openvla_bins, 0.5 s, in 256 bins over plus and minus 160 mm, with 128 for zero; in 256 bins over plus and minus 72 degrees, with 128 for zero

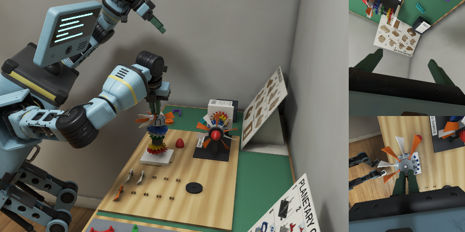R -68 -19 1279, 5 73 68, 98 9 -18, 8. L -54 -367 1456, 69 63 35, -11 -39 91, 110. Base. Camera 1503, 2 -92 -39

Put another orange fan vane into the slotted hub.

128 131 130 127 126 125 0 128 128 128 128 128 128 255 128 128 128
